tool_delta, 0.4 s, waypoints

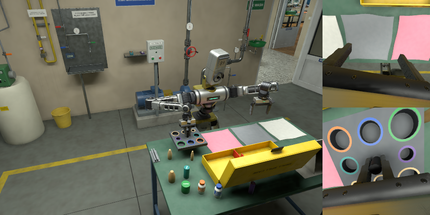R 178 916 1221, 5 98 -20, -96 0 -27, 22. L 701 784 1300, 0 100 0, -100 0 -6, 110. Base. Camera 1037, -1 49 87, 100 2 0

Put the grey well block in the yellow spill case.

R553474478500500500480 L500500500 B500500500
